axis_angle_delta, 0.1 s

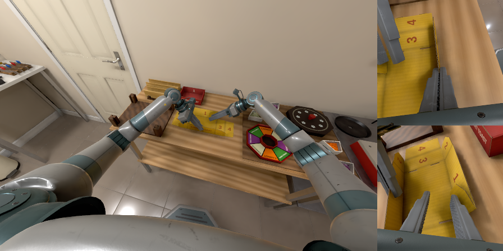R 693 -54 37, 2 75 -66, 86 -34 -37, 40. L 599 10 36, -7 -61 -79, -99 11 0, 1. Base. Camera 132 11 625, 62 10 -78, 15 -99 0

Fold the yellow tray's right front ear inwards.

right position: -0.6 -0.4 0.2; rotation: -0.18 -0.78 0.60 1.7
left position: 0.0 0.0 -0.1; rotation: -0.29 0.96 -0.01 0.1; gripper: 0.0
base: 0.0 0.0 0.0
